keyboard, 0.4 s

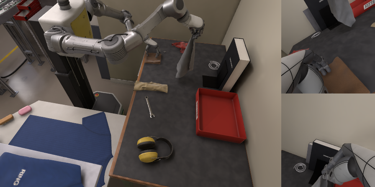R 299 510 835, 20 93 30, 96 -12 -25, 0, tips 18 47 135, 24 56 136, 6 54 137, -11 51 131. L 91 867 1098, 1 99 -11, -98 3 19, 55, tips 13 -15 134, 25 -86 136, 7 -86 135, -11 -87 131. Base. Camera 1820, -1 78 62, 100 1 0

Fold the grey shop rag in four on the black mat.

R> a11 r1 w10 e4 j1 L> a1 r35 s4 i2 e2 l1 x1 thumb 0 -1 0
